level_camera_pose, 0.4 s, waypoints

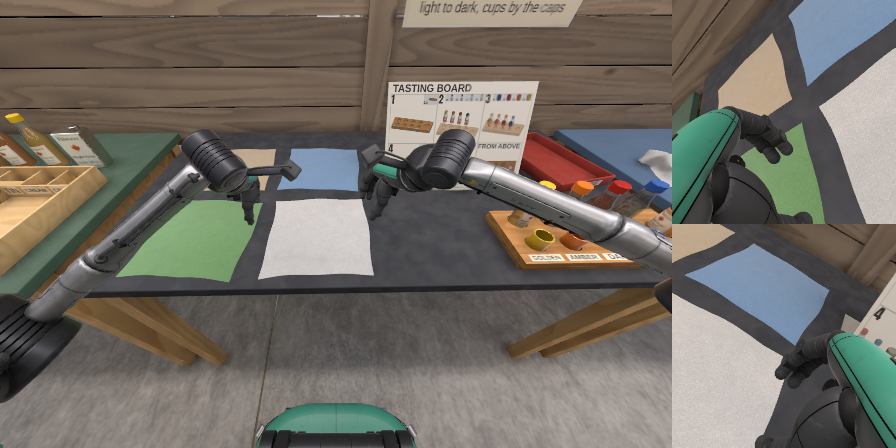R 77 344 383, -26 97 2, -12 -6 99, 53, tips 15 13 124, 24 81 125, 6 81 126, -10 40 66, -21 39 59. L -194 352 379, -15 99 2, 16 5 -99, 54, tips 15 -12 124, 24 -81 125, 6 -82 125, -10 -40 66, -21 -40 60. Base. Head 0 38. Camera 450, 0 73 68, 100 0 0
R519586346474597502488494599053t500500500i500500500m500500500r500500500l500500500 L451588345485599502516505401054t500500500i500500500m500500500r500500500l500500500 B500500500 E500500

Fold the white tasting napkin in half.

R514597348470595503489494599053l500500499 L462596346482598504503505400054i500499500m501500500
